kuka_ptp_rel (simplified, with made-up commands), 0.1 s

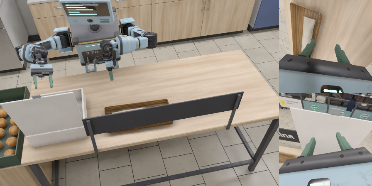R joints 142 46 -83 81 63 -56 18, 733 -307 442, 94 7 -34, 19 -93 32, 65. L joints 138 22 -85 102 94 -96 -9, 498 55 228, 26 1 -97, -97 -2 -26, 62. Torso joints 366. Base. Camera 1814 22 1386, -69 11 -71, 20 98 -3

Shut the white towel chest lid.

R: PTP_REL {A1 -0.98, A2 -0.89, A3 0.95, A4 -2.31, A5 -1.77, A6 2.58, A7 2.38}
